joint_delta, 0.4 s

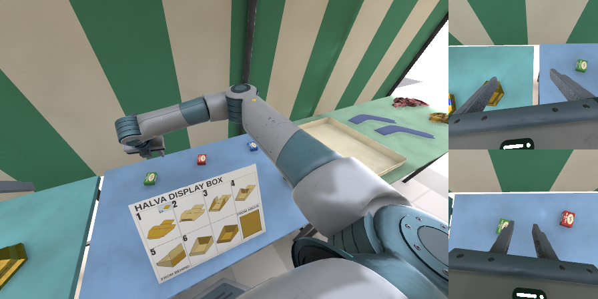R joints 92 11 -98 95 -120 85 101, 705 13 196, 51 -10 -85, -23 -97 -3, 45. L joints 69 73 -54 132 -119 87 60, 585 406 312, 64 7 -76, 11 -99 0, 128. Torso joints 737. Base. Head -27 42. Camera 130 -35 669, 66 -34 -67, -46 -89 0

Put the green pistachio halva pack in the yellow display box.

R465439497398511490489518 L499501500499500499499500 B500500500
